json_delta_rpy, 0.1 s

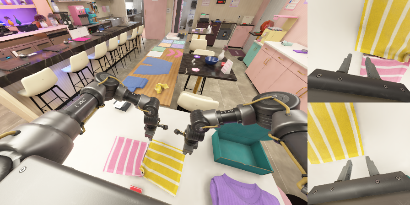R 422 -107 89, 0 0 -100, 99 -13 0, 41. L 451 122 90, 1 0 -100, -100 10 -1, 41. Base. Head 15 45. Camera 129 21 756, 68 19 -71, 26 -97 0

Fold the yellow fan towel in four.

{"right": {"position": {"x": 0.5, "y": -0.1, "z": -0.2}}, "left": {"position": {"x": 0.0, "y": -1.2, "z": 0.1}}}
